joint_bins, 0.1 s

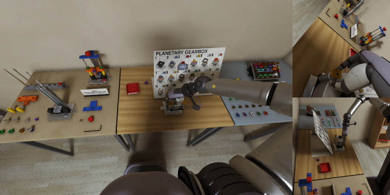R joints 127 62 30 113 130 31 126, 434 -162 128, 0 0 -100, 35 94 0, 12, tips 13 22 104, 13 56 106, 5 38 52, -8 36 47. Torso joints 809. Base. Camera 121 -7 669, 55 -4 -83, -7 -100 0

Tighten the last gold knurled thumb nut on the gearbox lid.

113 119 145 110 140 161 85 45 128 127 128 128 130 128 128 128 128 128 128 128 128 128 128 128
